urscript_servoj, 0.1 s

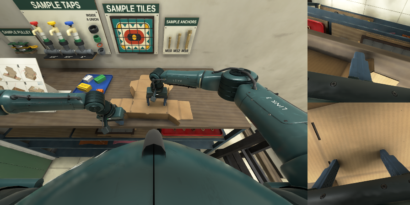R joints 79 8 -101 66 -95 74 -120, 518 -17 815, 0 0 -100, 1 100 0, 89. L joints 84 55 -110 124 67 -59 73, 373 171 835, 14 -18 -97, 4 98 -18, 0. Torso joints 391. Base. Head 0 50. Camera 104 0 1315, 65 0 -76, 0 -100 0
servoj([1.3844, 0.1456, -1.7648, 1.1482, -1.6534, 1.2945, -2.1022]) # right
rq_move(48) # right
servoj([1.4637, 0.9590, -1.9235, 2.1604, 1.1737, -1.0309, 1.2759]) # left
rq_move(255) # left
set_torso([0.391])
set_base([0.000, 0.000, 0.0000])
set_head([0.0001, 0.8713])

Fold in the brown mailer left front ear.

servoj([1.3644, 0.1412, -1.7732, 1.1316, -1.6551, 1.2822, -2.1210]) # right
rq_move(46) # right
servoj([1.5010, 0.9781, -1.9398, 2.0756, 1.2621, -0.9975, 1.1434]) # left
rq_move(254) # left
